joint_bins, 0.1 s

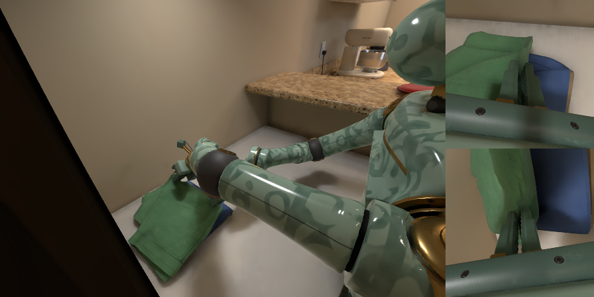R joints 58 17 -63 103 55 -67 107, 542 77 84, 44 63 -64, -11 -67 -74, 6. L joints 104 -3 -123 52 81 -64 77, 746 58 88, 66 18 -73, -14 -92 -36, 7. Torso joints 225. Base. Camera 224 445 591, 51 -69 -52, -82 -57 -6

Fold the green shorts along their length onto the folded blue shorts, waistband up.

126 130 128 130 126 129 128 13 126 125 128 124 128 128 127 10 128 128 128 128
